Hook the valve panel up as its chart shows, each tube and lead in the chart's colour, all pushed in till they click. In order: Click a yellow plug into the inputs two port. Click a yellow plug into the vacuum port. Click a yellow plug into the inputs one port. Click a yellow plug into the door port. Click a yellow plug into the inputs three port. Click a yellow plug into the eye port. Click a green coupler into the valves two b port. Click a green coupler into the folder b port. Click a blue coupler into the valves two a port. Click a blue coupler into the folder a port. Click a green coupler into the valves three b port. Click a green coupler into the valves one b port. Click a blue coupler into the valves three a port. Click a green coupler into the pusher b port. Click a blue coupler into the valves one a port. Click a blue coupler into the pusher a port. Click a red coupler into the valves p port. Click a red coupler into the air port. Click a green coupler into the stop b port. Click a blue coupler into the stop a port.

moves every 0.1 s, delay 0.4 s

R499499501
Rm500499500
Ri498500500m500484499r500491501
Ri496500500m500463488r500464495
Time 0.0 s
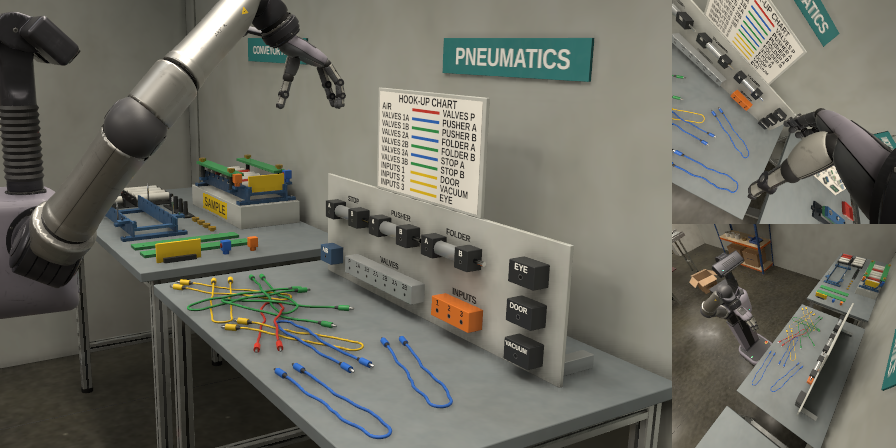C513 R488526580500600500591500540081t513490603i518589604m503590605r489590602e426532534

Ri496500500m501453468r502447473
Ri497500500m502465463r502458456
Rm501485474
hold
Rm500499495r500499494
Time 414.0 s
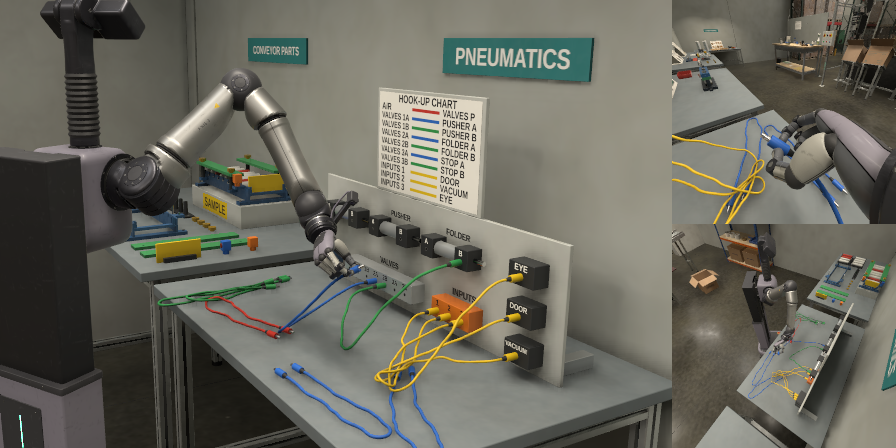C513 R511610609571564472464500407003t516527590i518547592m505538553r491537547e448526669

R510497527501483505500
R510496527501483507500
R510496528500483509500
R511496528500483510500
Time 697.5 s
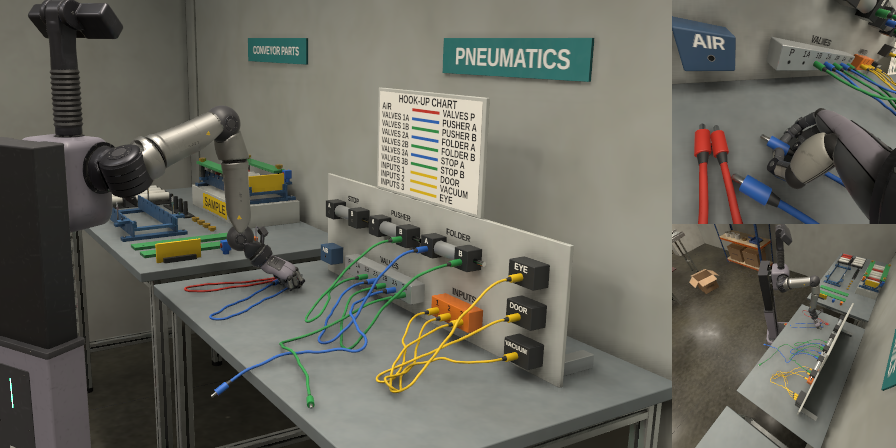C513 R474661741524587544587500451002t515529590i515549592m506536555r492534550e430551732

R500476495504503494500e496485496
R501470491507505491500e497482493
R502467489509506489500e498482491
R504471487509507488500e501489491
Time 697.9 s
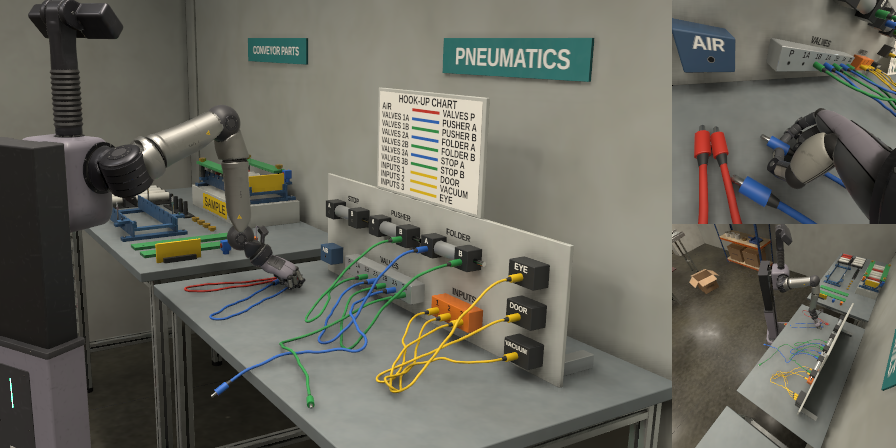C513 R474659741525587543587500450002t515529590i515549592m506537553r492535547e430550732

R505477487509507488500e503495493
R506486487508507487500e505505498
R507492487507507488500
R507496486505507488500
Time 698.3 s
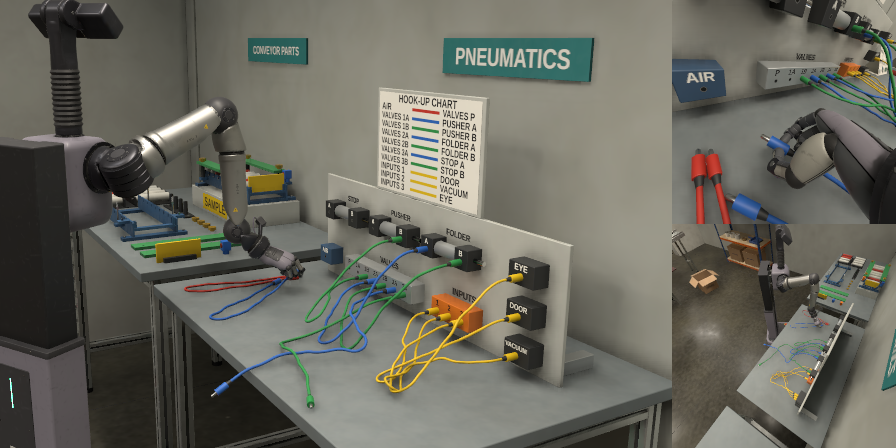C513 R475649738536580548584495445002t515529590i515549592m506537553r492536547e429544729

R508496486503507489500
R508497486501507491500
R508496487500507492500
R508496487499507494500
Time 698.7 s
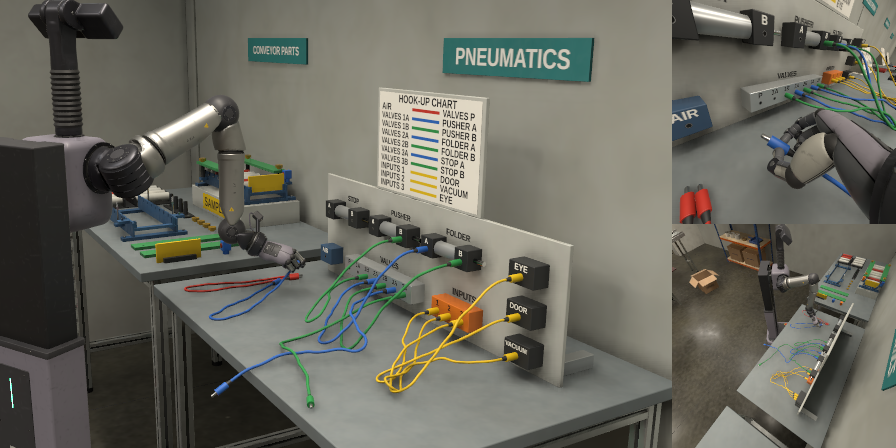C513 R479644733552568552577488437002t515529590i515549592m506537553r492536547e431546728

R508496487497508495500
R509496487495508497500
R509496488493509498500
R509496489492509501500
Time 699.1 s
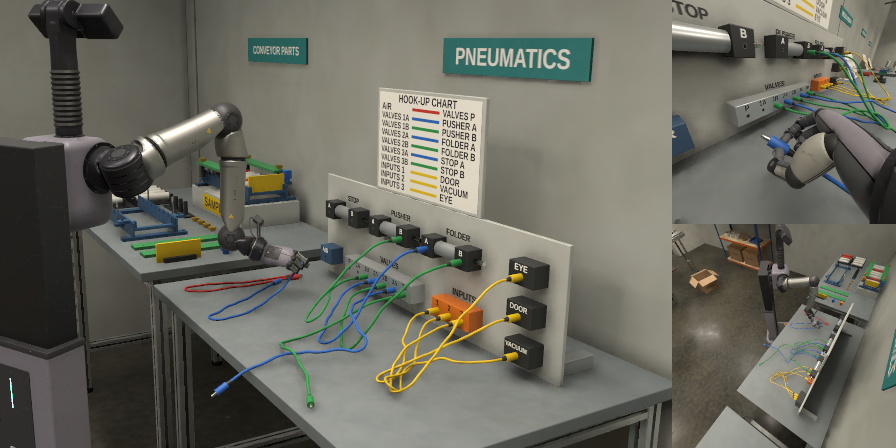C513 R482643729562562548571482432002t515529590i515549592m506537553r492536547e432550729

R508496489491510503500
R509497489489511504500
R509499488488511505500
R510501489487512507500
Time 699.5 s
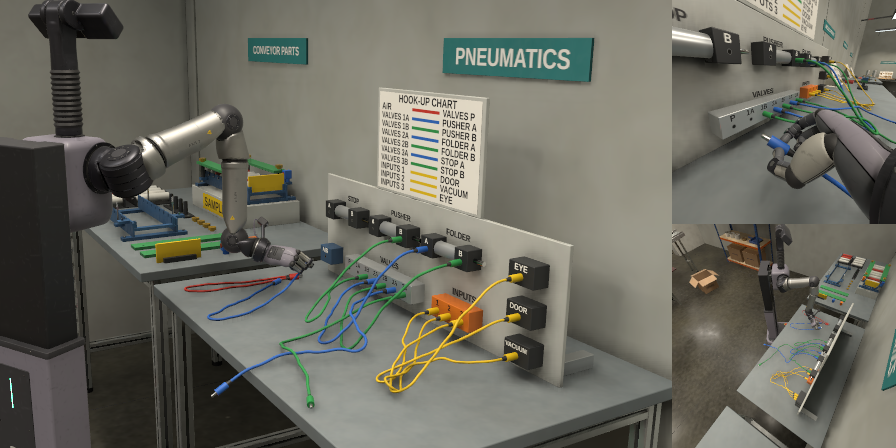C513 R485642724568562538563476426002t515529590i515549592m506537553r492536547e432550729

R510503489487513509500
R510504490487514510500
R511504490487514511500
R514506495488513511500
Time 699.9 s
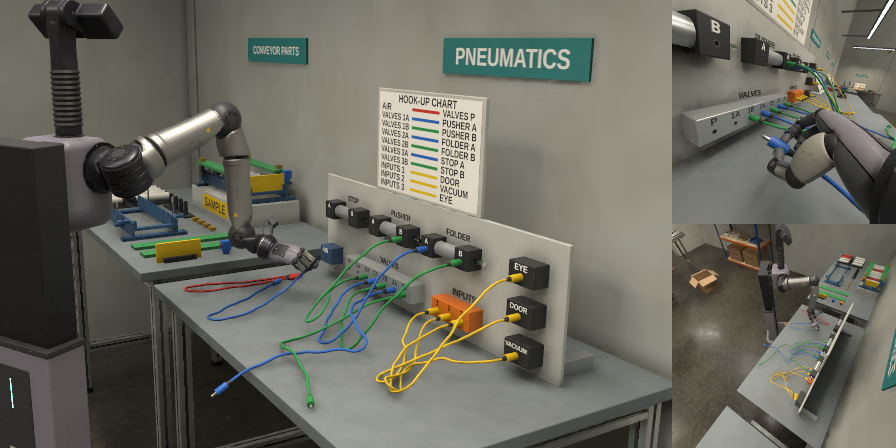C513 R489642720569570521555469423002t515529590i515549592m506537553r492536547e431548729

R519507500489511511500
R523509507492509509500
R525507511494506506500
R521505511
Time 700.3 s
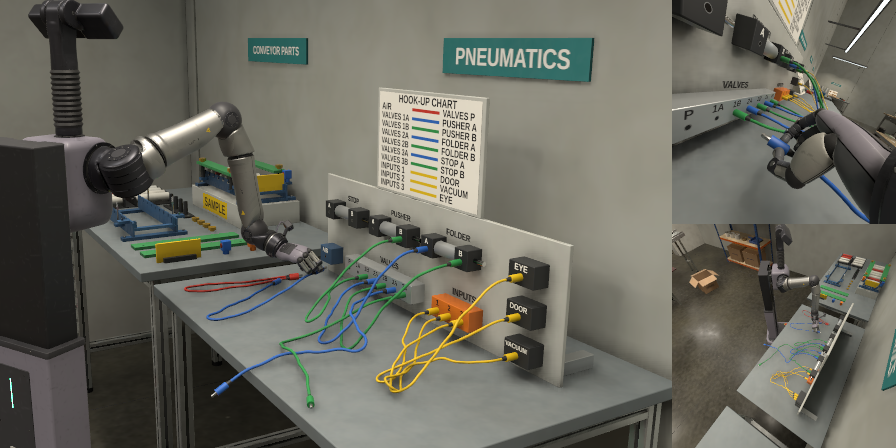C513 R492644715562579499546463420002t515529590i515549592m506537553r492536547e432549729

R515502509
hold
R502498502500500500500
R500498501
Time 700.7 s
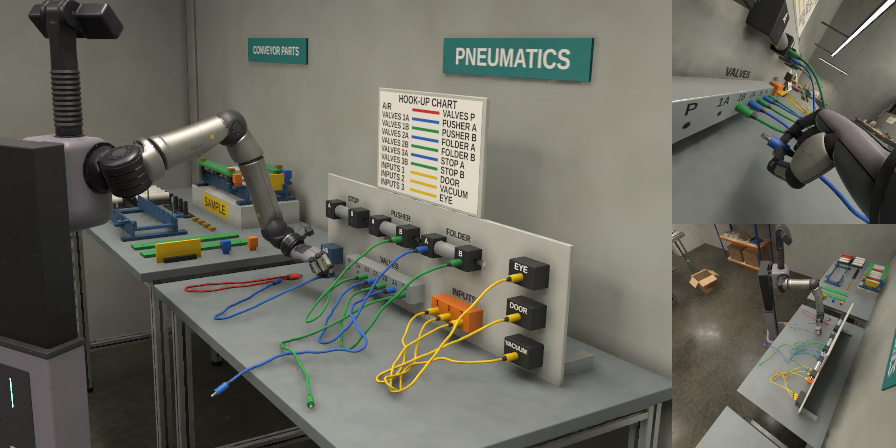C513 R500647717553584485542459419002t515529590i515549592m506537553r492536547e436556727

hold
hold
hold
R500499501
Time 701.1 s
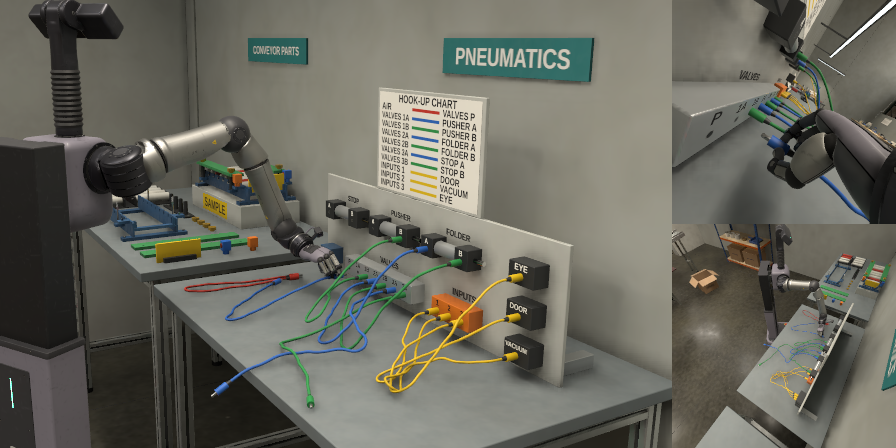C513 R503648719552584484542459419002t515529590i515549592m506537553r492536547e437557727

R502499502
R504499503
R504499504
R504498504
R504498504
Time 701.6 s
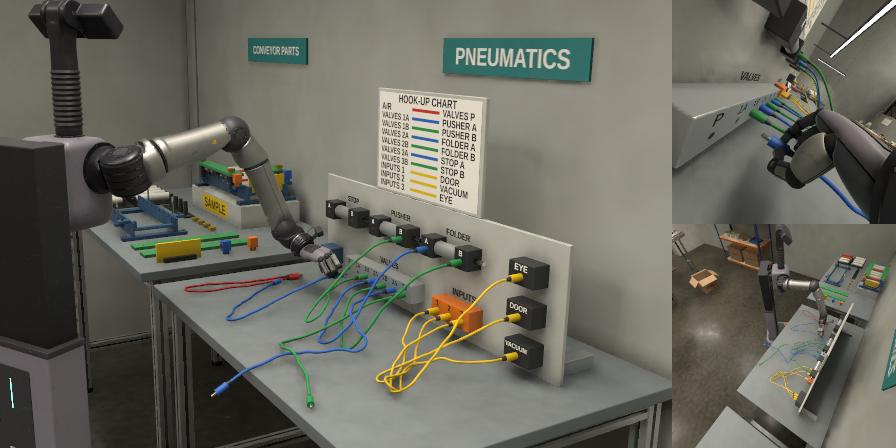C513 R504648719552584484542459419002t515529590i515549592m506537553r492536547e437557727

R504498503
R504499503
R504499503
R504499504
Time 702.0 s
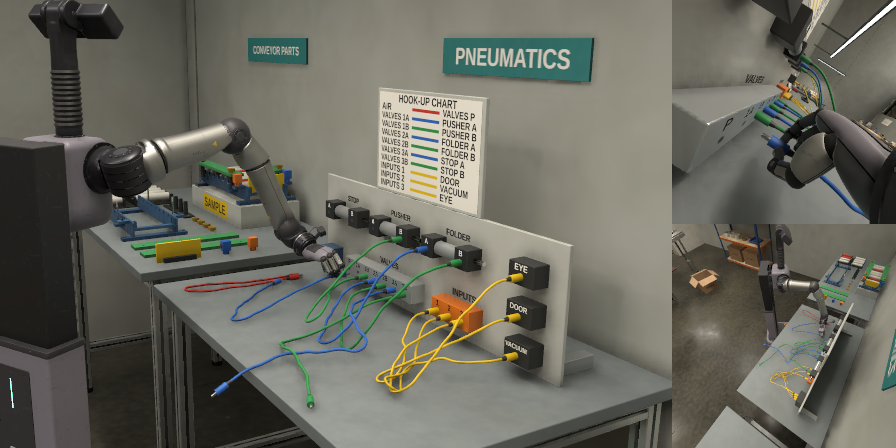C513 R506647721552584484542459419002t515529590i515549592m506537553r492536547e437558727

R504499504
R504499504
R504499503
R504499503
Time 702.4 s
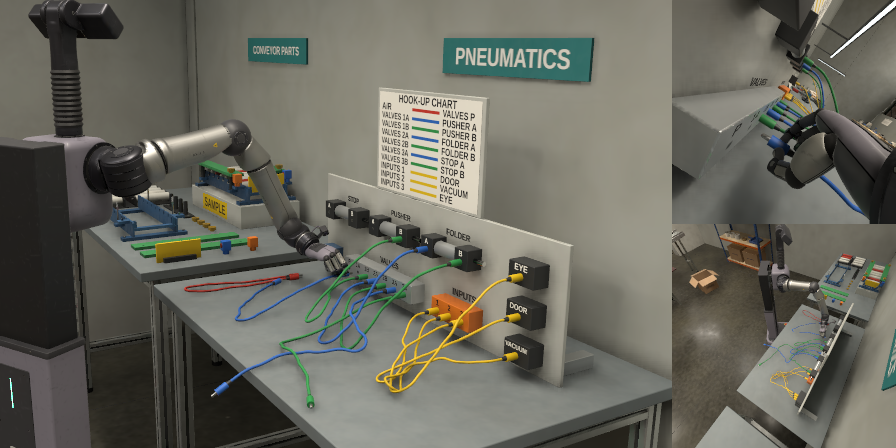C513 R507647722552584484542459419002t515529590i515549592m506537553r492536547e437559727

R504499503
R504499503
R504498503
R504498503
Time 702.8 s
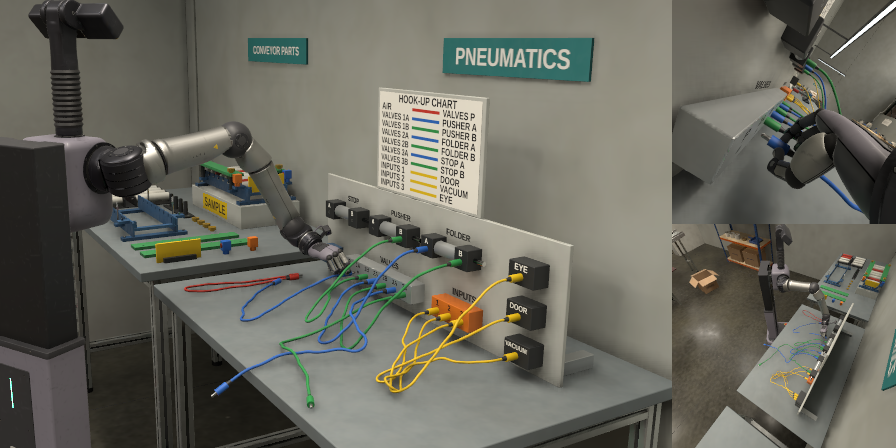C513 R509647723552584484542459419002t515529590i515549592m506537553r492536547e438561726

R504498503
R504499503
R504499504
R504499504
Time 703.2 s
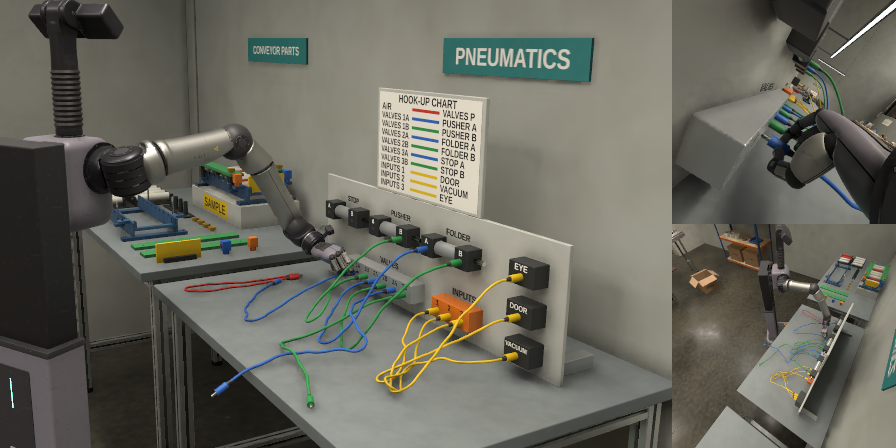C513 R511647724552584484541459419002t515529590i515549592m506537553r492536547e438562726

hold
hold
R500499501
R499499501
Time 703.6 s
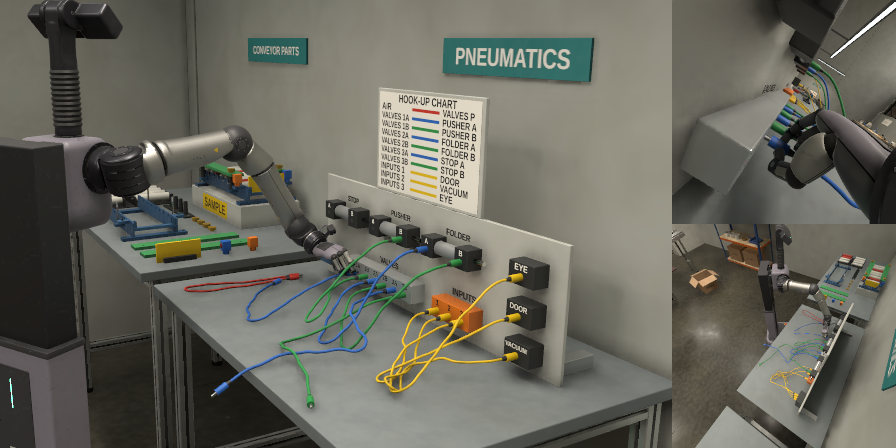C513 R512647725552584484541459419002t514529590i515549592m506537553r492536547e439563726

hold
hold
hold
hold
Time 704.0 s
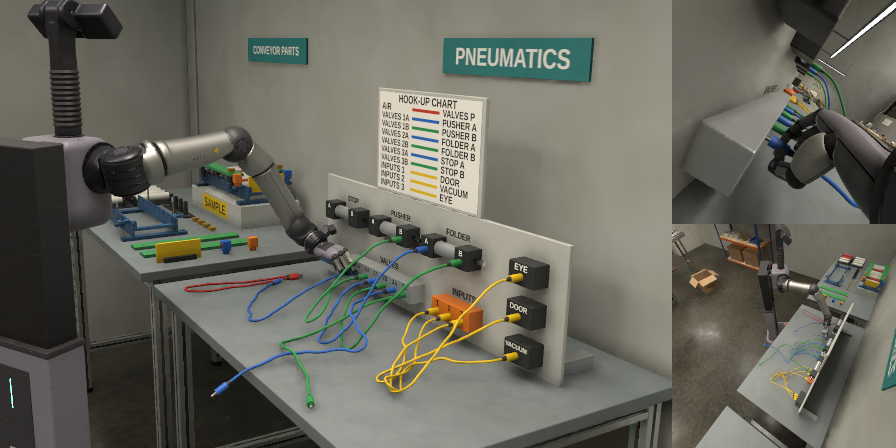C513 R512647725552584484541459419002t514529590i515549592m506537553r492536547e439563726

R500499502
R502499504
R504499507
R506500510
R508501511
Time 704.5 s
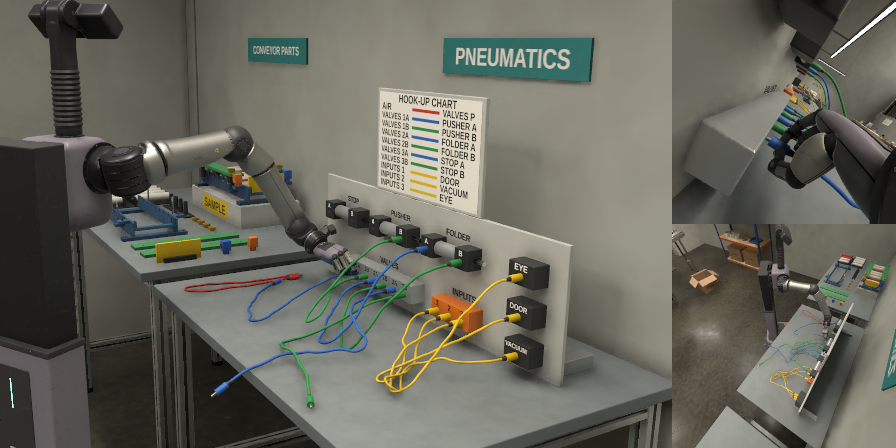C513 R512647725552584484541459419002t514529590i515549592m506537553r492536547e439563726

R509501512
R509501512i506477481r500501500
R506502512
R505502512
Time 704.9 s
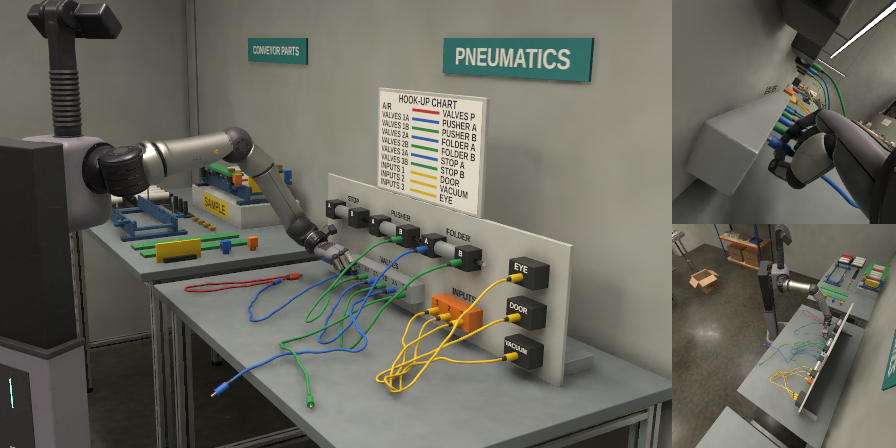C513 R513647725552584484541459418001t513529590i515549592m506537553r492536547e439565726

R505502512
hold
hold
Rt504516490i504481487
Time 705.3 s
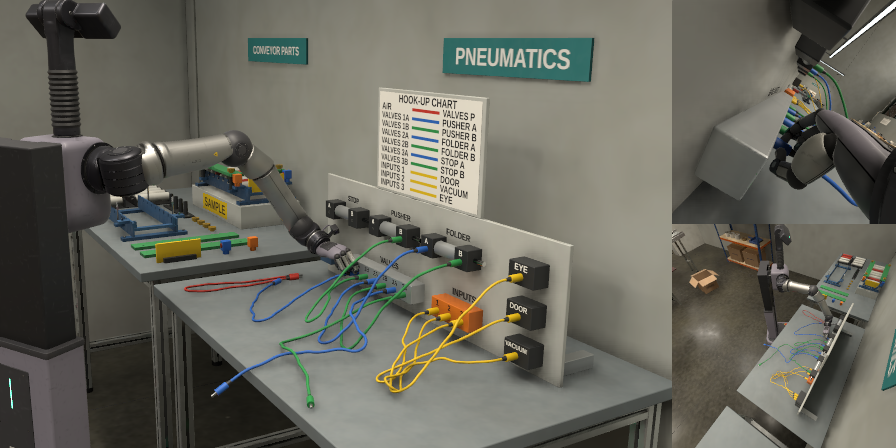C513 R514647726552584484540459418001t512530589i515550592m506537553r492536547e439567726

R503501509t502506497i502492496
R502501507t500499500i500500501
R500500504t501497500i500501500
R497500500t500495500i499501499
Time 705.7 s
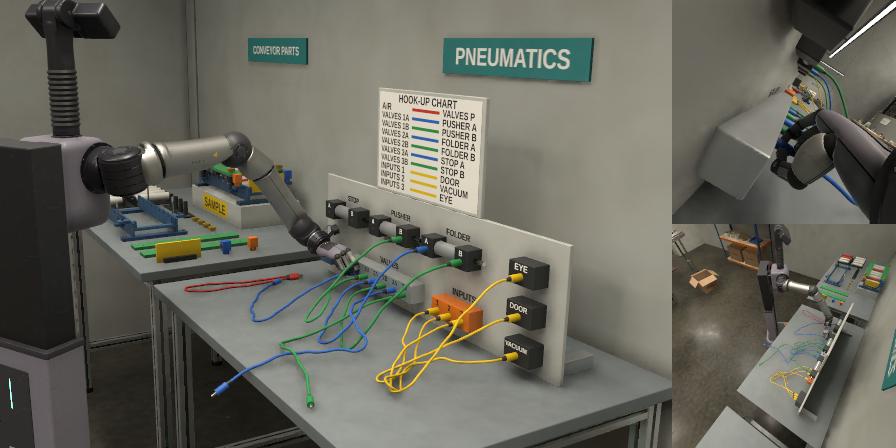C513 R514648726552584484540459418001t511531589i515551592m506537553r492536547e439567726

R494498497t500494501i500501499
R491496495t501491501i500505498m500499504r500499504
R487494493t502493502i500505498m500500505
R483490493m500500505r500499504
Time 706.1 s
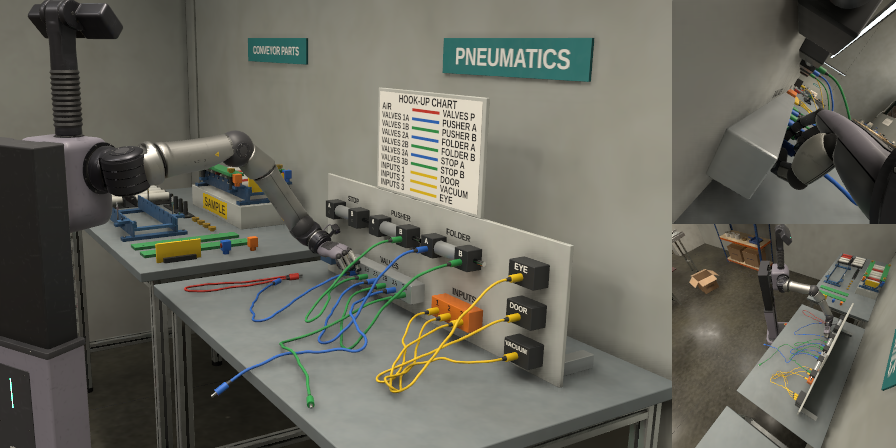C513 R514648727552584485541459419005t512529589i514555593m506537553r492536547e439566726

R478486493i500501500m500500505r500499504
R472481494501499500500i500499500m500500505r500499504
R466478495501498501500t501503500i500496500r500499504
R461478500504494501500t501504499i500497499r500499502
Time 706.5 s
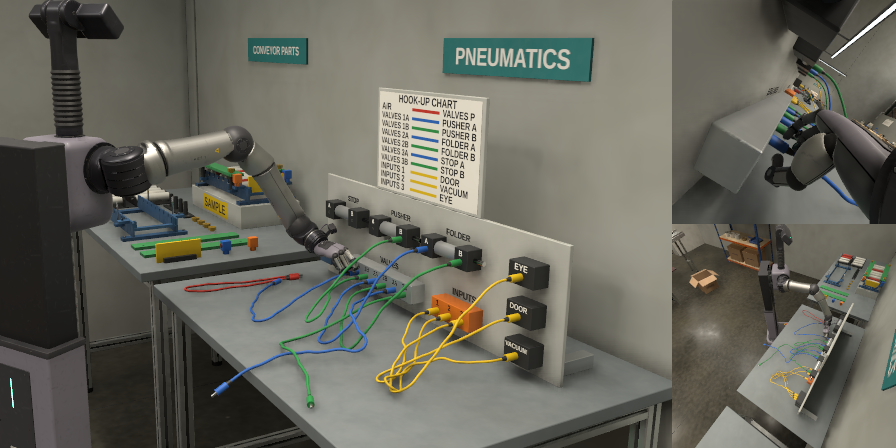C513 R511646726552584485542459419016t513521590i514560591m506537557r492535551e438561726

R456482506506491502500t501511496i501491496m500500498r500500499
R453489512509487503500t500501499i500497499m499500500r499500500
R451495518511483504500t501507497i502492497m500500498r500500498
R449498522512481505500t500496502i500500502m500500501r500500501
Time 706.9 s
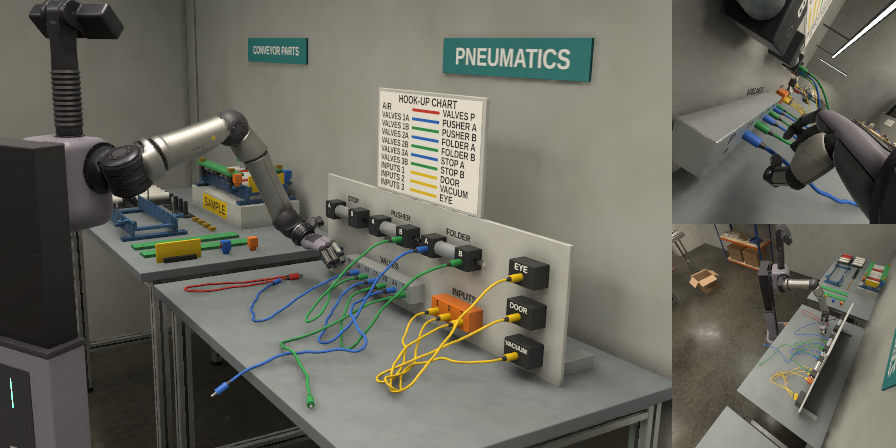C513 R501640724552585488544461419013t514522590i514558591m506537562r492534555e434550726

R448499523513480506500t500496502i499503503
R447500524512480507500m500500502
R448502523512480508500i499503501
R451506523511481508500
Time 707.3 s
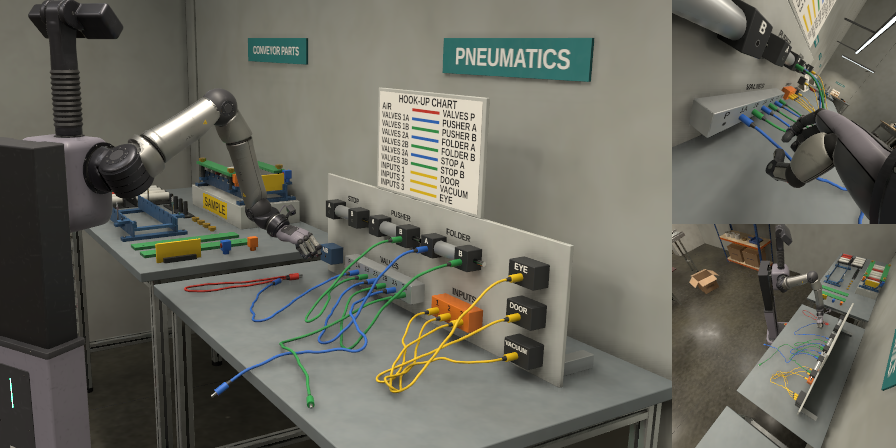C513 R485637730549587507560472425003t515528588i516551589m505537561r492534554e428538726

R456511521511482508500
R465519517509485507500
R474525512507488506500
R485526506504492505500
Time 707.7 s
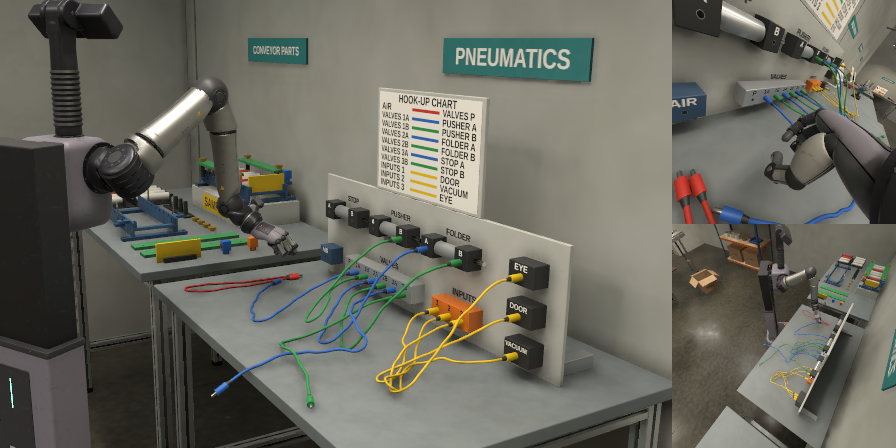C513 R467638739537588530578488438010t514523590i514555592m505537563r492534555e424532724

R493522503502495503500
R498513501
hold
hold
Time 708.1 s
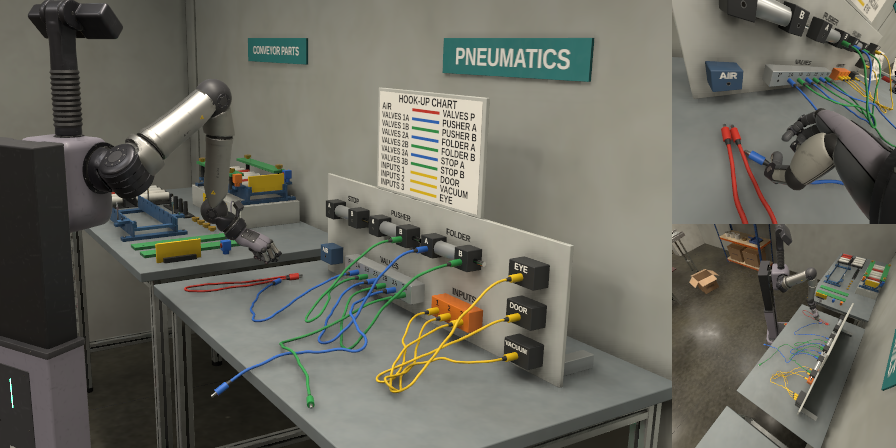C513 R457646744525587543587499451011t515523590i514556592m505537563r492534555e428537724

hold
R502502501
R506505503
R511511506500501499500
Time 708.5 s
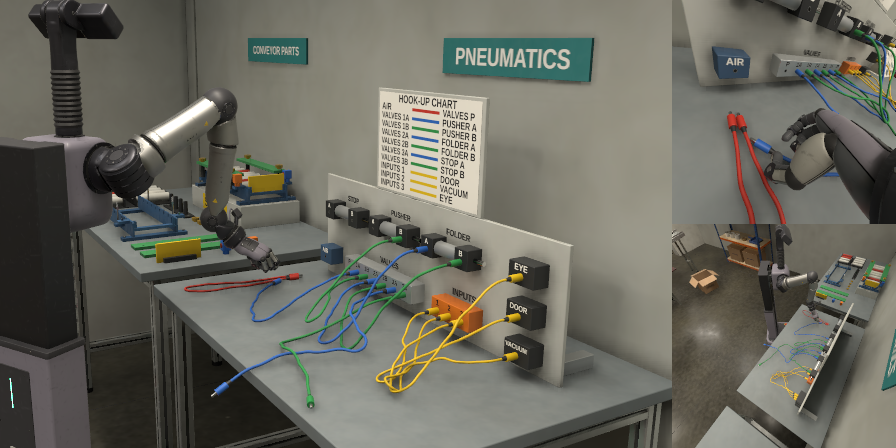C513 R456649744523587544588500452011t515523590i514556592m505537563r492534555e429540725

R515515507
R515518507
R512518506
R506517503
R502515501
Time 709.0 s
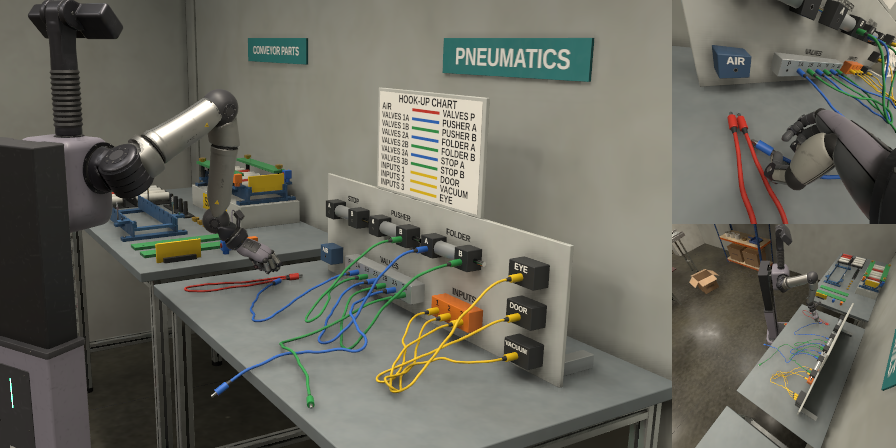C513 R460652746524587544588500452011t515523590i514556592m505537563r492534555e431543726

R499512500
R499508500t500504500i501496500
R498504501t500505500i501495500
R497501502i501495500
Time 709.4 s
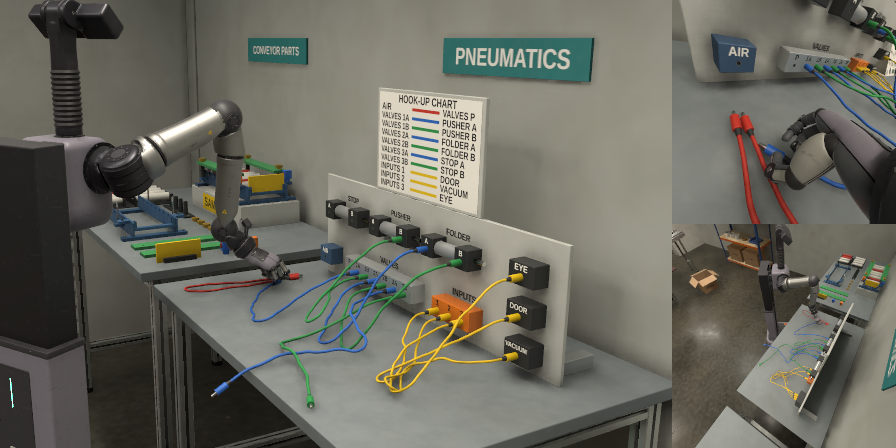C513 R463658747524587544588500452011t515523590i514556592m505537563r492534555e433549728

Ri500495500
Ri500495500
Rt500502498i501495498
Rt501513493i503487491m500500497r500500498
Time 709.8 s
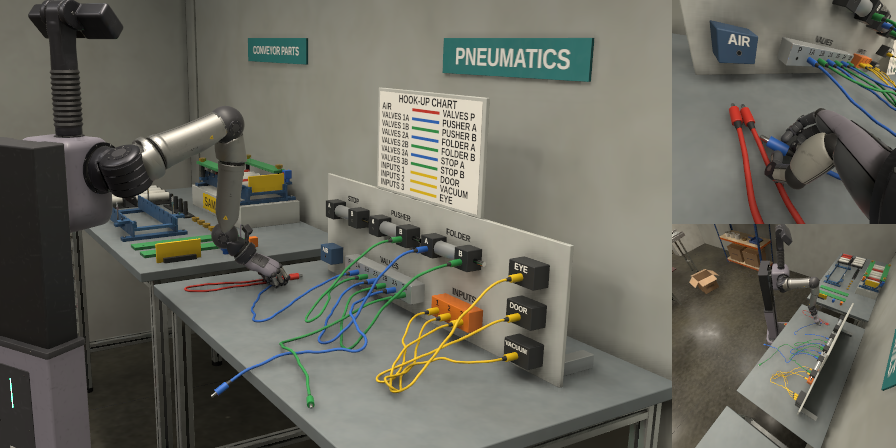C513 R463661747524587544588500452007t515525591i515552592m505537563r492534555e433551729

Rt503522486i505480484
Rt503524485i505479484r500500498
R499500500m500500497r500500498
Rr500500498
